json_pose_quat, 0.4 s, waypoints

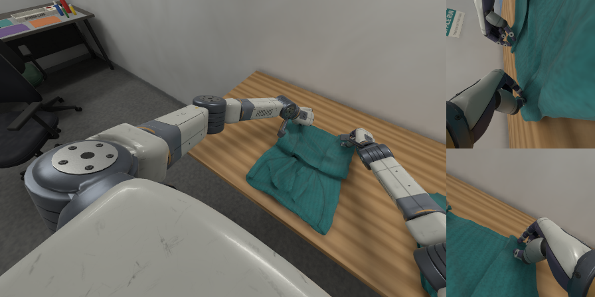R 805 -86 24, 36 26 -90, 93 1 37, 5, tips 15 32 124, 16 62 125, 7 44 74, -10 40 66, -21 39 60. L 790 118 19, 59 19 -79, -36 93 -4, 0, tips 15 -39 123, 16 -54 124, 7 -45 62, -10 -43 56, -22 -42 51. Base. Head 39 54. Camera 107 45 609, 46 37 -81, 63 -78 0
{"right": {"position": [0.805, -0.086, 0.024], "rotation": [0.041, 0.666, 0.710, 0.223], "gripper": 0.005, "thumb": [0.015, 0.032, 0.124], "index": [0.016, 0.062, 0.125], "middle": [0.007, 0.044, 0.074], "ring": [-0.010, 0.040, 0.066], "little": [-0.021, 0.039, 0.060]}, "left": {"position": [0.790, 0.118, 0.019], "rotation": [0.324, -0.178, 0.929, 0.039], "gripper": 0.000, "thumb": [0.015, -0.039, 0.123], "index": [0.016, -0.054, 0.124], "middle": [0.007, -0.045, 0.062], "ring": [-0.010, -0.043, 0.056], "little": [-0.022, -0.042, 0.051]}, "base": [0.000, 0.000, 0.000], "head": [0.677, 0.947]}

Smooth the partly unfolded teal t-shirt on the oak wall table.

{"right": {"gripper": 0.006, "thumb": [0.015, 0.032, 0.125], "index": [0.015, 0.061, 0.125], "middle": [0.006, 0.044, 0.074], "ring": [-0.010, 0.040, 0.065], "little": [-0.021, 0.040, 0.060]}, "left": {"position": [0.789, 0.115, 0.032], "rotation": [0.324, -0.178, 0.928, 0.039], "thumb": [0.020, -0.073, 0.105], "index": [0.023, -0.021, 0.105], "little": [-0.021, -0.042, 0.051]}}
